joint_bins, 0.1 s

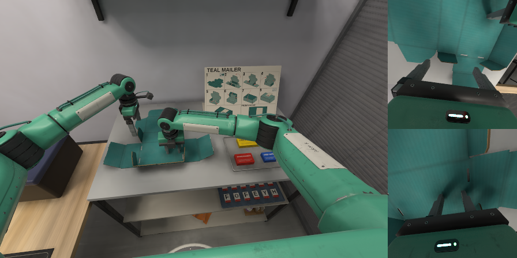R joints 70 10 -88 80 71 -85 70, 585 46 15, 0 1 -100, 1 -100 -1, 45. L joints 73 31 -73 74 78 -98 -48, 684 213 106, -10 0 -99, -99 -2 10, 110. Torso joints 633. Base. Head -6 46. Camera 132 -8 626, 69 -7 -72, -10 -100 0

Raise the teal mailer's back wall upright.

128 128 128 128 128 128 128 103 123 128 127 127 125 133 127 255 128 128 128 128 128 128
